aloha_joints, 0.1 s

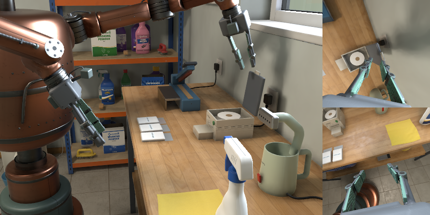R joints 110 66 -108 120 -96 37 -144, 503 -77 147, 36 36 -86, 71 -71 0, 80. L joints 90 68 -68 58 -102 90 -72, 722 480 285, 27 26 -93, 94 13 31, 30. Torso joints 427. Camera 1143 -667 524, -54 77 -33, 82 58 0
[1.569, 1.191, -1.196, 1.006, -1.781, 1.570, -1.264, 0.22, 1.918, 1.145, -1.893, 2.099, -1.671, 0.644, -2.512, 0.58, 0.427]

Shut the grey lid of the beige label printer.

[1.601, 1.104, -1.208, 0.759, -1.848, 1.489, -1.417, 0.00, 1.918, 1.145, -1.893, 2.098, -1.668, 0.643, -2.514, 0.58, 0.427]
